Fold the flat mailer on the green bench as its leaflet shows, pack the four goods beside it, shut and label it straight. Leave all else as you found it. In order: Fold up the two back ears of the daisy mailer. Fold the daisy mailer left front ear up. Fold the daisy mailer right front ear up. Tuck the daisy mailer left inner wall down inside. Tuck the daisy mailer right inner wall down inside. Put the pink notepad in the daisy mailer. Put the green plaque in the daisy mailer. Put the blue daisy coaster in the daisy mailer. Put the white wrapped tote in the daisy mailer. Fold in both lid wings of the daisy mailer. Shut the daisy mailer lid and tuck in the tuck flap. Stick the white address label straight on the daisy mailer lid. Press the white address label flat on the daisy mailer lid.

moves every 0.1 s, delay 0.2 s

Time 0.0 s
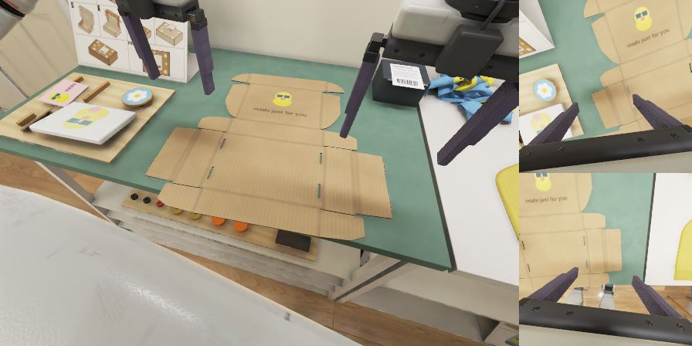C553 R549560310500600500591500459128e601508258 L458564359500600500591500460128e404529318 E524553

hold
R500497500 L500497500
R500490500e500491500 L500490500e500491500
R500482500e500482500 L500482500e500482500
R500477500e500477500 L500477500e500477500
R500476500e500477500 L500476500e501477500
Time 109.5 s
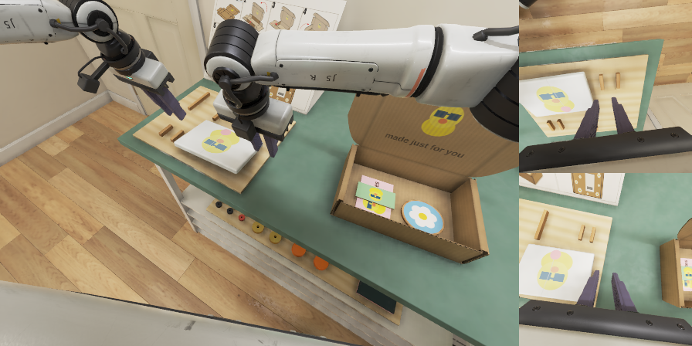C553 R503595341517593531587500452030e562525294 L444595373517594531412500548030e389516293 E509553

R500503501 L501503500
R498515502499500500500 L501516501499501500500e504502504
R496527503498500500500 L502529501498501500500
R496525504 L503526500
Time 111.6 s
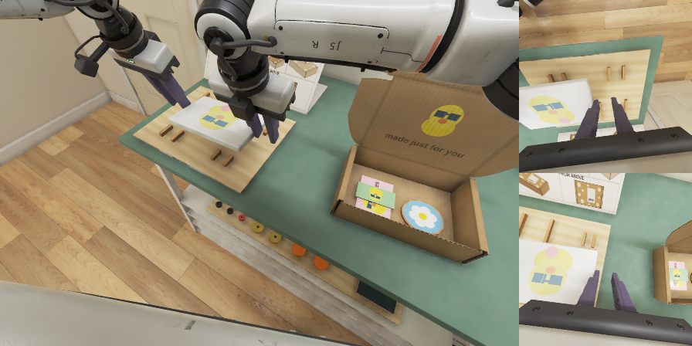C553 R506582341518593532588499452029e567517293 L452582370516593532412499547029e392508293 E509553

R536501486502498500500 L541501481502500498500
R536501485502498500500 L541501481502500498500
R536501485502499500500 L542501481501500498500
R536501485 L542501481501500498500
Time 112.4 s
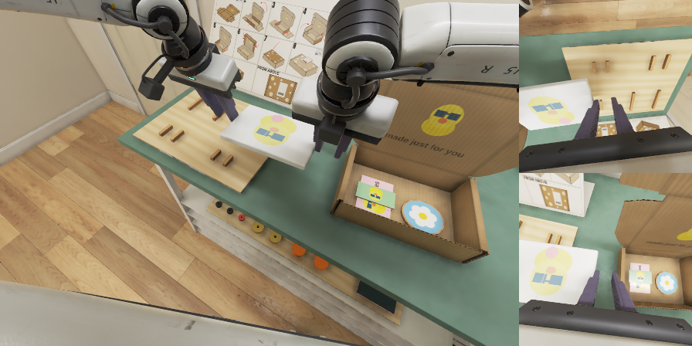C553 R539583328520591537589499455029e600517280 L484583355517591538410499545029e409501300 E509553

R536502486502498500500 L542502481501500498500
R536502486502499500500 L542501481502500497500
R536501486502499500500 L542501481502500497500e533494505
R536501485502499499500 L542501481e535494504
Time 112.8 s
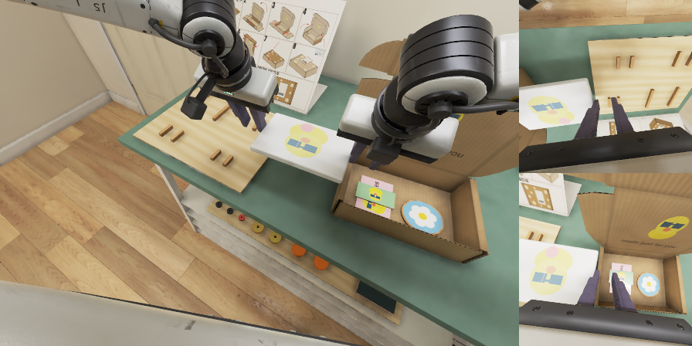C553 R556584321520590540590500456029e615520268 L501584348518590540410498543029e422499303 E509553

R536501485502499499500 L542501481501500498500
R536501486502498500500 L541501481502500497500
R536502486502498500500 L541501481502500497500
R536502485502499500500 L542501481501500498500
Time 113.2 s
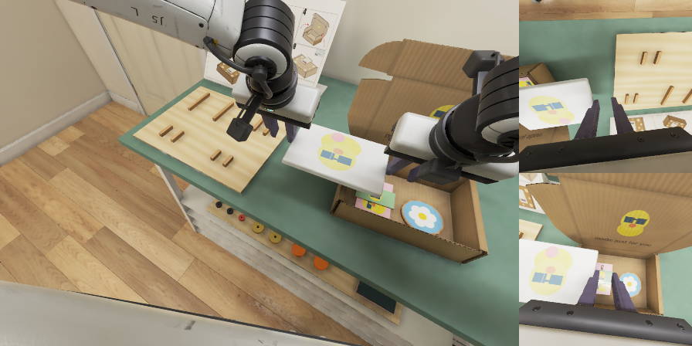C553 R572585315521588542590499457029e627523251 L517585341518589543409498542029e437497305 E509553

R536501485502499500500 L542502481501500498500
R536501486502499500500 L542502481501500498500e538501494
R535502485 L542501481501500498500
R535502485501499500500 L542500482
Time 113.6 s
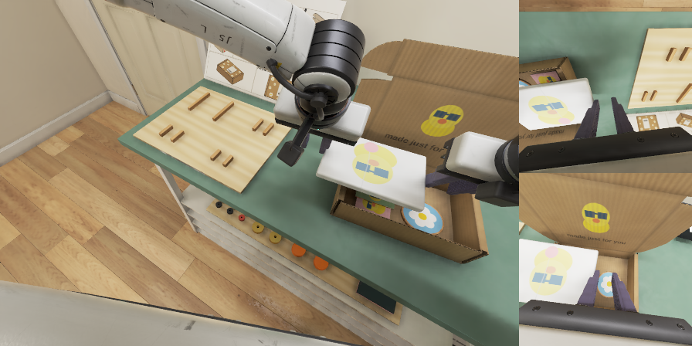C553 R589586308521587545591500458029e635528229 L533586334519587545409499541029e453498304 E509553

R533501486 L539501483
R520500491 L526500488
L512500494
hold
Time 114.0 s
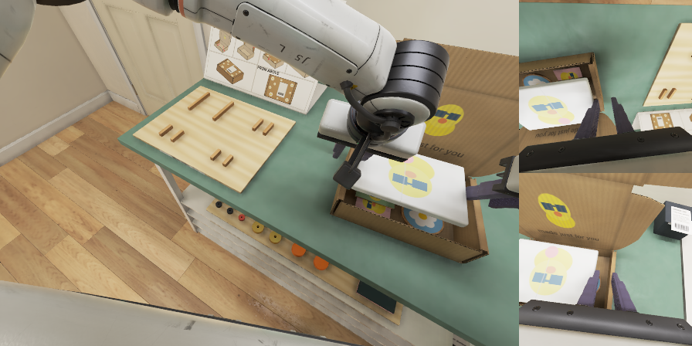C553 R604587302521587545591500458029e635532211 L548587327518587546408498540029e466500301 E509553

hold
L504499497500501498500
R497501501 L504500498
R498511502 L505510500
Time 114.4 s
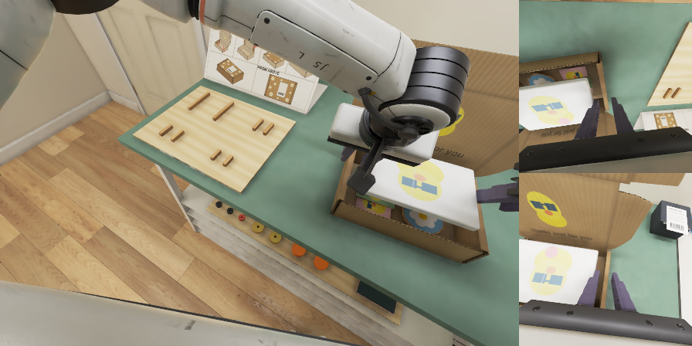C553 R605587302522586545591499458029e636532211 L549587327519587546408499540029e467500301 E509553

R499522504 L506521502
R499527504 L506527501
R498528502 L504528499
R497528501 L503528498
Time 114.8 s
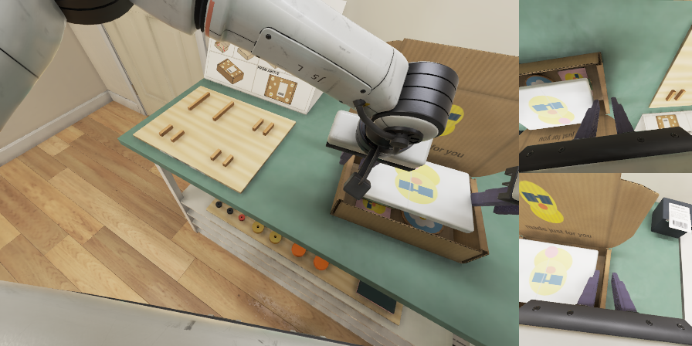C553 R606593303522586545591499458029e636533212 L550593328519587546409499540029e469504302 E509553

R496527500 L503527498
R496519500 L503519498
R497510500 L503510498
R500504499 L500504500e495508505
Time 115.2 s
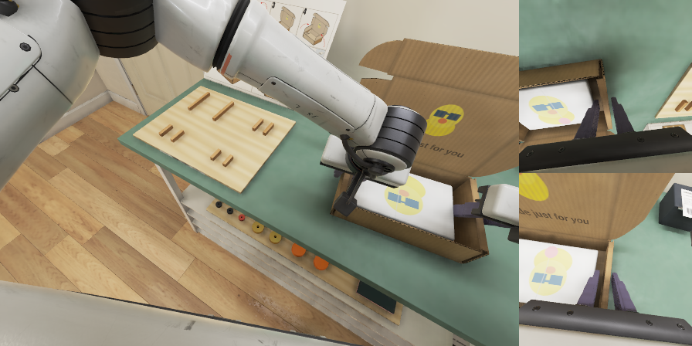C553 R606605303522587545591499458029e636534213 L550605328519587546409499540029e471510303 E509553

R503501498 L496502501e490508507
R504501498 L496501501e493505505
hold
hold
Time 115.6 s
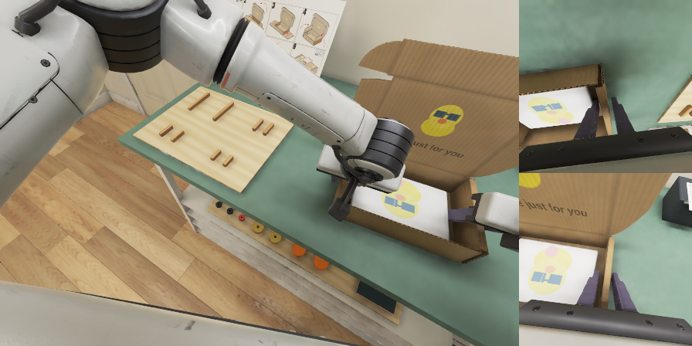C553 R607607302521586546591500459030e636534211 L549607328520587546409500541030e469513305 E509553

R500500500
R500496500 L500497500
R500478500 L500479500
R500459500 L499460500
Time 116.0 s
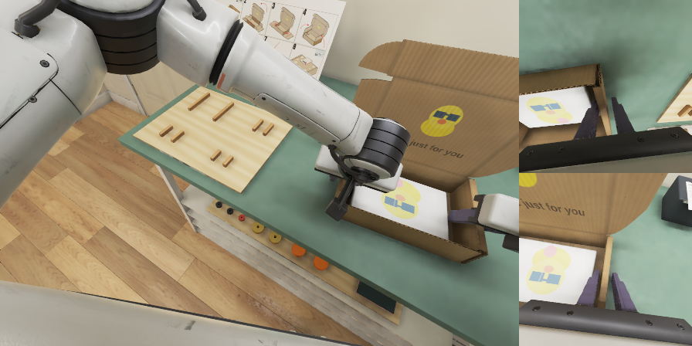C553 R607607302521587546591500459030e635534211 L549607328521587546409500541030e469513305 E509553

R497451501 L496451500
R491454503499499500500 L491454500500499500500
R477468507499497500500 L475468501500497500500
R462482511500495500500e500488537 L458482501500495500500e465480500
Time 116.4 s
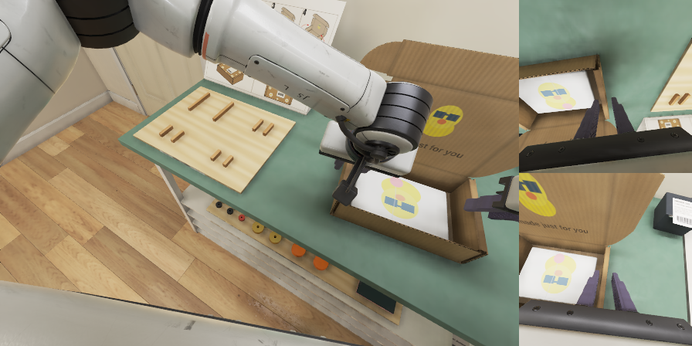C553 R606590302520586546591500459030e636532211 L548590328521586546409500541030e463503304 E509553

R454491513500495500500 L450491502500494500500e460483500
R453495513500495500500 L448496502499494501500e458487500
R452498512500494500500 L447498502499495501500e457490499
R455497511500494500500 L451498501500495501500
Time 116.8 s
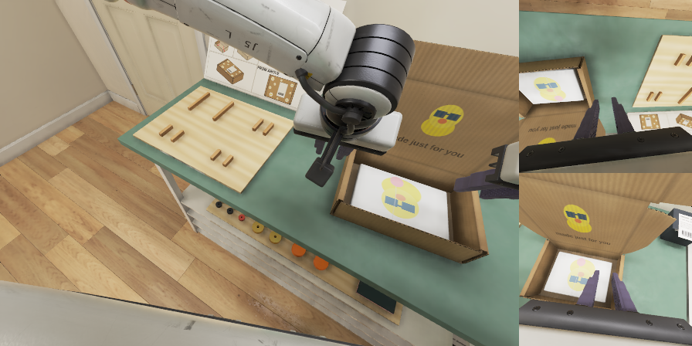C553 R590582307517587547594500465030e635526229 L530582329518586547406501535030e446496304 E509553

R472498507 L469499500
R491500503
L500500500
R500500500
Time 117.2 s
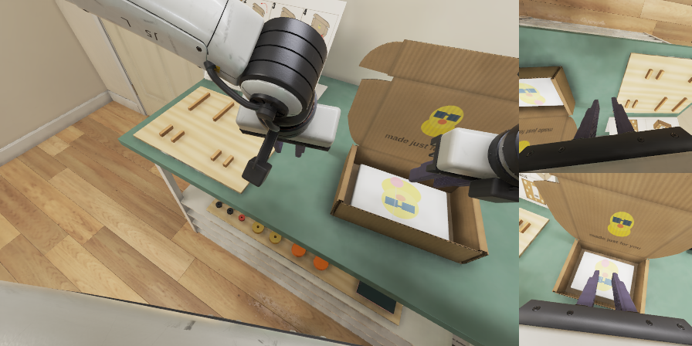C553 R575581311515587548596499471030e631523243 L514582329515586548404500530030e435494303 E509553

B500500499
B501500491
B504500477
R501500499 B507500461
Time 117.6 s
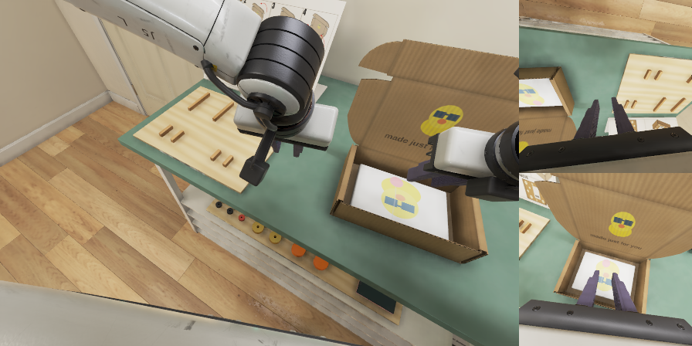C553 R575581311515587548596500471030e631523242 L514581329515587548404500529030e435494304 E509553

B509500448
R501500500 L501500500 B510499438
R501500500 B511499432
L502500500 B512499431
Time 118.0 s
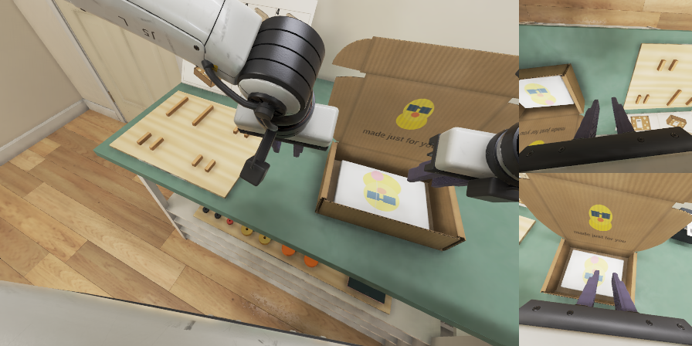C553 R575581310515587548596500471030e632523239 L514582329514587548404500529030e438494305 E509553

B511500435
B510500442
L499500499 B508500453
L499500500 B505499467
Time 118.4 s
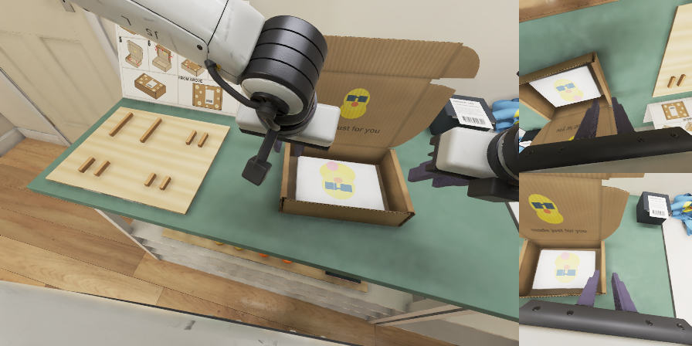C553 R575581310514587548596500471030e632523239 L514582329514587548404500529030e437494305 E509553

B503499483
R499500500 L499500500
L498500500
hold
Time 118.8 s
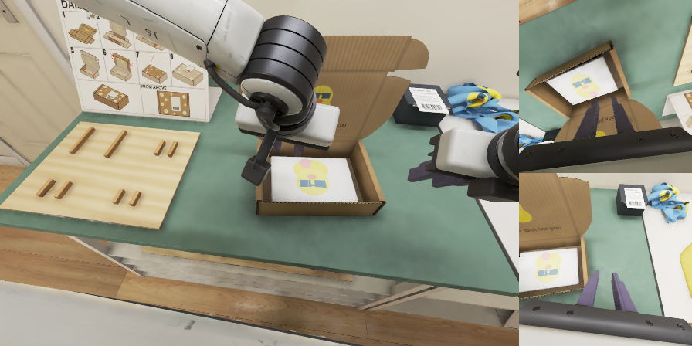C553 R575581311514587548596500471030e631523242 L514582329514587548404499529030e435494303 E509553

hold
R500500500
hold
hold
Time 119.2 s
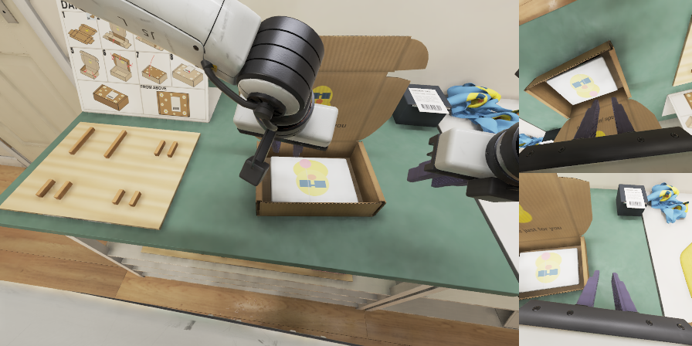C553 R575581311514587548596500471030e631523242 L514582329514587548404500529030e435494303 E509553

R501499501500502501504 L498499500500502501504
R504494509497511504500 L485495499497511504500
R508487518494520507500 L471491499494520507500
R508484523493525509500 L464489499493525508500
R509484523493526509500 L464489498493526509500
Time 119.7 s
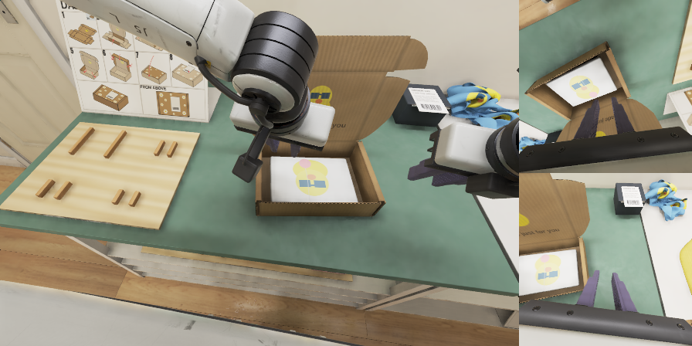C553 R576580313516589543592503461031e629521247 L509580329516588544408497540030e425494302 E509553

R510485523494526509500 L465489498493526510500
R508486524494526509500 L465489499493526510500
R506487525494525509500 L465488500493526510500
R505488526494525509500 L466488504493526510500
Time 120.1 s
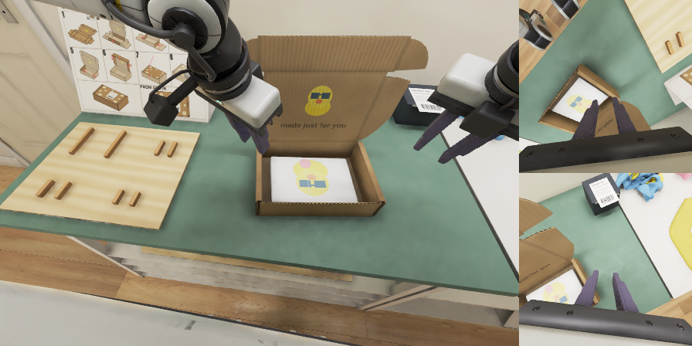C553 R580573323517595527569508428034e623518256 L494575328518594528431492572034e407498298 E509553

R504490527494526508500e480490523 L473487514493525510500
R502491528493526508500e477492525 L481487524493525510500
R502492529494525509500e476496525 L490488531493526510500
R502493528494524509500 L497489535494525510500
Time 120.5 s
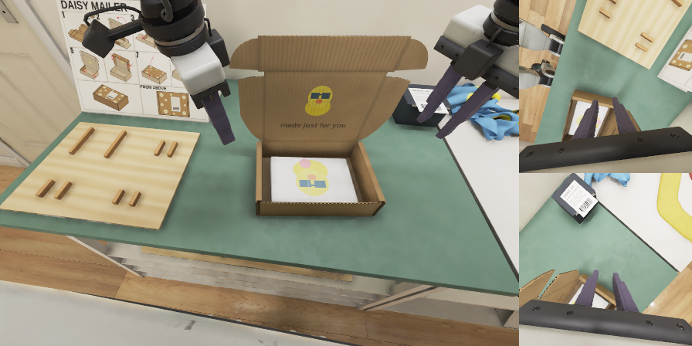C553 R582568335511599511535507407034e614514267 L481569332512599512464493593034e404501297 E509553

R502492528496520506500 L500490536495520508500
R501492526498514504500 L500491533497514505500
R500495516499507502500 L499494520499507503500
L500498507501502501500
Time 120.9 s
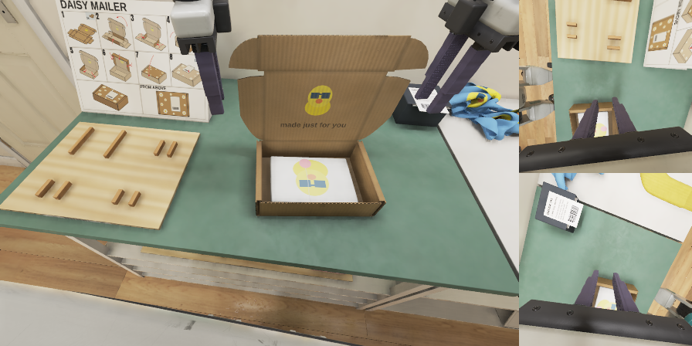C553 R582564347501600500503500400034e602513278 L479564347502600500497500600034e418502304 E509553

hold
L500500501501500500500
R501500501 L500500501
hold
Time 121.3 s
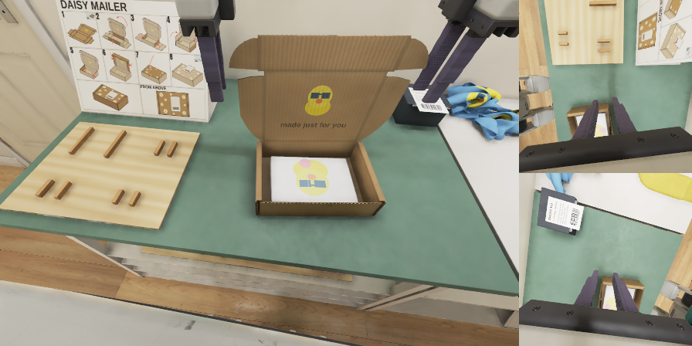C553 R582563349500600499499499400034e601513279 L479563350500600500501500600034e419502305 E509553

R497500500 L502500500500499500500
R483500501500504500500 L516500501499496500500e516496502
R469500502499510500500 L531500502499491500500
R465500502498522500500 L536500502499479501500
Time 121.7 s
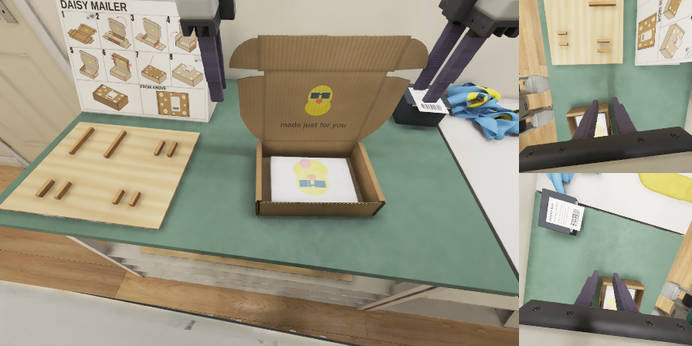C553 R581563349500600500498500400034e600513279 L480563350500600499499501600034e422501305 E509553

R469500501499530500482 L531500500500470500482
R481500500500521500500 L519500500500478500500
R493500500500508500500
hold
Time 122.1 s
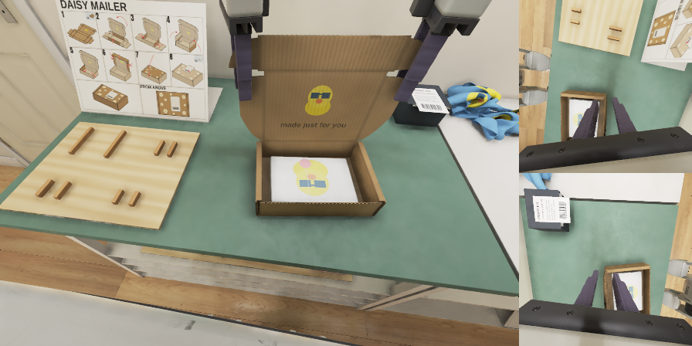C553 R567563350500600498466498406034e593512283 L494563351500600498468502595034e435501306 E509553

R500500500500503500500 L500500500501497500500
R500500497500517500500 L500500497501483500500
R500500494500531499500 L500500494500469500500
R499500492500537499500 L501500492500463500500
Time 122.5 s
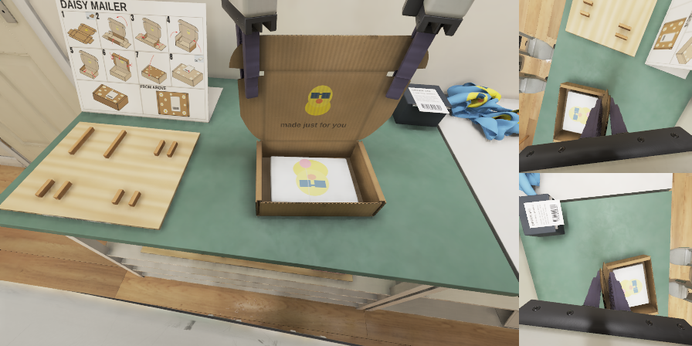C553 R566563350500600498458498409016e594512283 L494563351500600499460501592016e434500306 E509553

R498500491500537499500 L503499491500463501500
R496500491500536499500 L504499491500464501500e503489495
R495500492500536500500 L505500492499464501500e504489495
R493499493500536500500 L507500493499464500500
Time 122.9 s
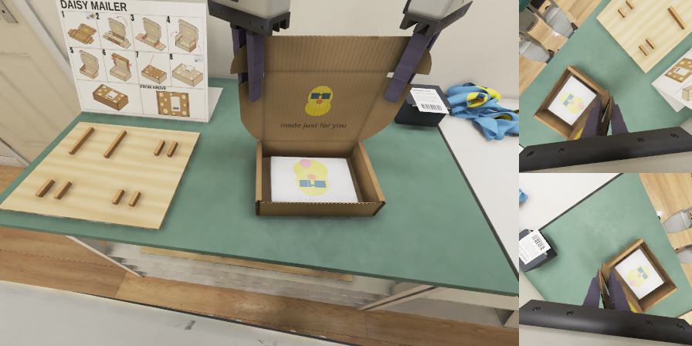C553 R566563347500600499418499443017e597511280 L495563347500600499419501559017e434496304 E509553

R492499494500536500500 L508499494500464500500
R491500495500536500500 L509499495500464501500
R490500496499536500500 L510499496500464501500
R489499498499536500500 L510500497500463500500
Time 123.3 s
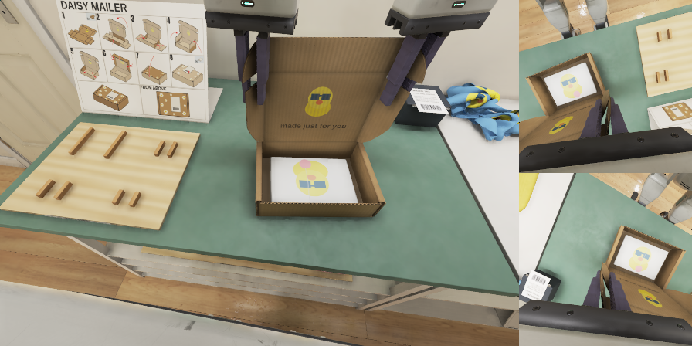C553 R563564344500600499400500493017e598510279 L498564344500600499400500509017e436493303 E509553

R489499499500536499500e494493500 L510500498500464500500
R489500500500536499500e494492500 L510500500500464500500
R491499501500530500500 L509499501500470500500
R499499501500500500500 L502499501500500500500
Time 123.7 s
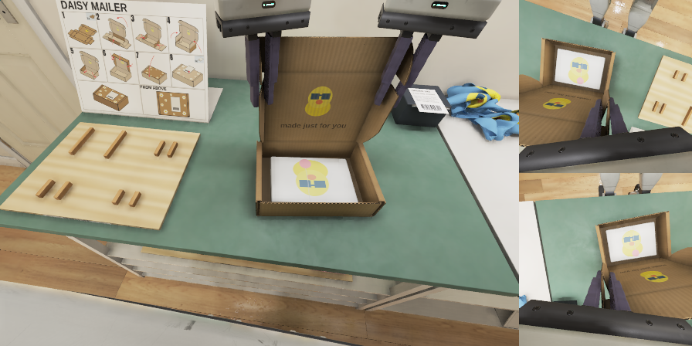C553 R559563343500600498411501545016e596508280 L501563343500600498410499457016e440491301 E509553

R506500500500468501540 L494500500500532499540
R510500499500455501540 L490500499500545499540e487505502
R512500497500458501540 L488500498500543499540
R515500486500474501540 L485500486500526500540
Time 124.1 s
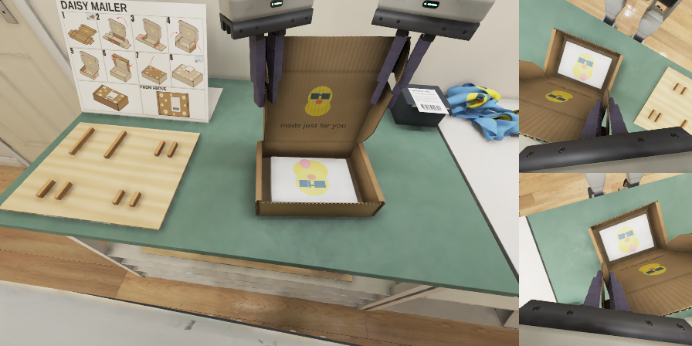C553 R560564343500600498405501532016e597509280 L501564343500600498405500469016e438492302 E509553

R521499474500493501540 L478499474500506500540
R531495466500516502520 L468495468500484497520
R539492469499534505500 L460492471499466495500
R538491492497543505500 L461491493497457495500
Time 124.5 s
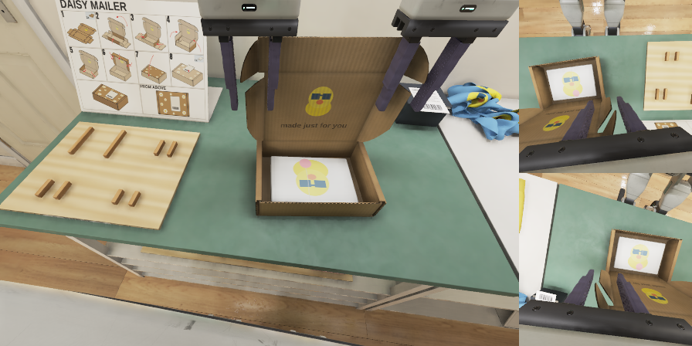C553 R568563335499600499400499505056e609510271 L493563336501600499400501497056e424489298 E509553

R532492519496544504479 L469492519496456496489e479496489
R512497542497534502500 L488497541496466498500
R493500551498521500500 L507499551498479500500
R489501538499511499500 L512501537499489501500
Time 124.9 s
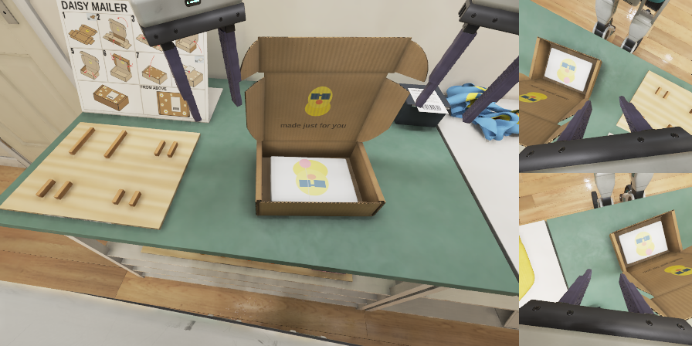C553 R582560336491600498421494561066e610510270 L478560337509600499420507440066e414488294 E509553

R494501516 L506501515
R499499502
hold
hold
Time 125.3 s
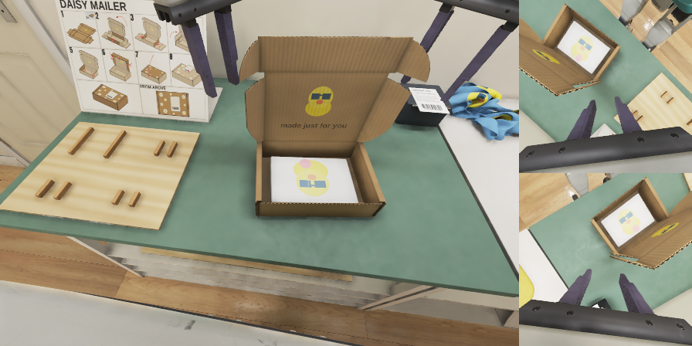C553 R579560348491600498430495572064e601509277 L482560349509600498429505430045e421490298 E509553

hold
hold
R483500505501500501500 L518500505501500499500
R466500509501500502500 L535500508501500498500
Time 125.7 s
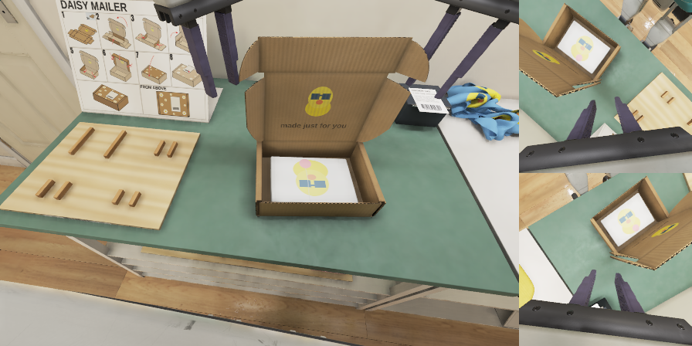C553 R579560348491600499430495571045e601509277 L482560349509600498429505430045e421490298 E509553

R462501505501500502500 L538501504501500498500
R467500499501502503500 L533500499501499497500
R476499495499509504500 L525499495499492496500
R484500494497517504491e502497497 L516500494498482496491
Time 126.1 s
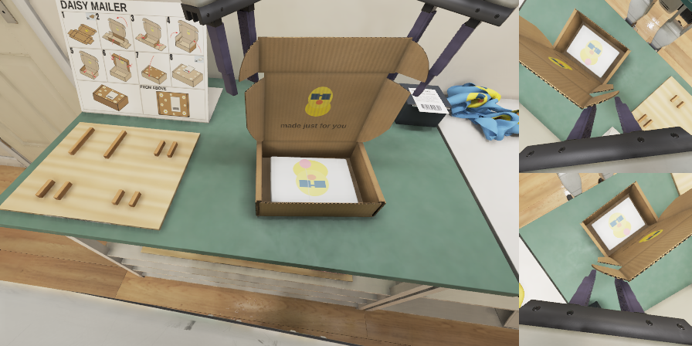C553 R566560350489599500431492572045e596509280 L495560350511599500429508430045e432491301 E509553

R487501495496526505500 L512501495496473495500
R487501497495532505487 L512501496495468495487
R486501499495531505500 L514501498494470496500e506494496
R485501500495525504500 L515501501495475497497
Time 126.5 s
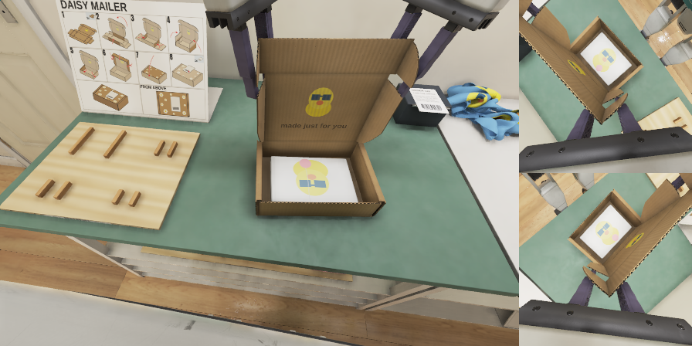C553 R560560348483599500456492589033e598509279 L501560348517599500454508412043e433489300 E509553

R486500502496518502500 L515500502496481498500
R487500503497513501480 L512500502497486499482
R491501503 L508500502499493499500
R496501501499502501497
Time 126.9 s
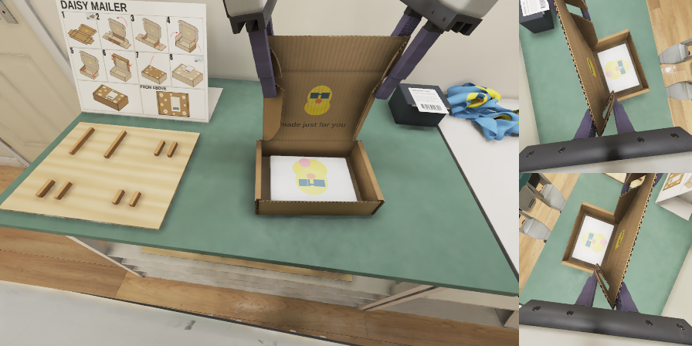C553 R555560348480598500489498599023e596508280 L507560349520598499486502401021e437488300 E509553

hold
hold
hold
R498501500500499500540 L501500500500500500540
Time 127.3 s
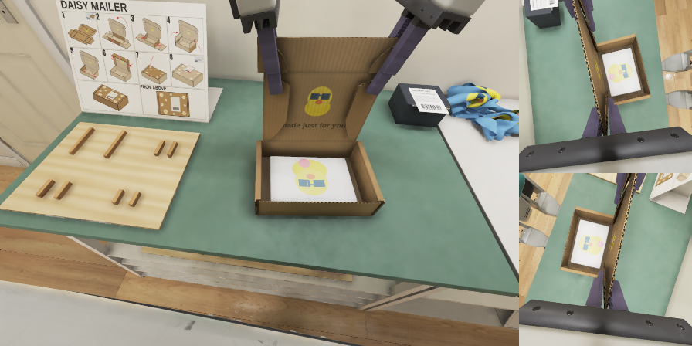C553 R553560349479598500493499600011e595508280 L508560349520598500490502400013e438488300 E509553

R498501500500499500540 L501500500500500500540
R498501500500499500540 L501500500500500499540
R498501500500500501540 L501500500500500499540
R500500500500500501540 L500500500500500500540
R501500500500500500540 L500500500500500500540
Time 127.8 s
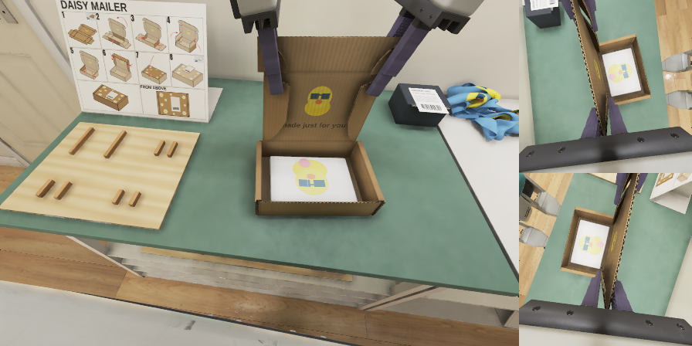C553 R553560349480598500493499600041e595508281 L508560349521598500491502400036e438488300 E509553

R501500500500500500540 L499500500500500500540
R500500500500500500540 L499500501500500500540
R500500500500500500540 L500500501500500500536
R500500500501500500526
